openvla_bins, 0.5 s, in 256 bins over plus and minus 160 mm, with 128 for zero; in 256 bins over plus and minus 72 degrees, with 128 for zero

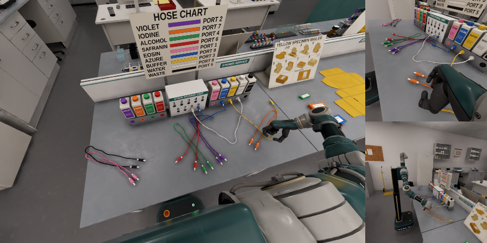R 466 92 701, -25 81 53, -81 -48 35, 13, tips 17 27 106, 17 67 108, 7 44 74, -10 40 66, -21 39 60. Base. Head -15 56. Camera 1512, 0 -56 -83

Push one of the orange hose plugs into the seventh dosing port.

105 163 139 128 126 125 105 126 116 136 126 140 135 128 128 128 128 128 128 128 128 128 128 128 128 128 128
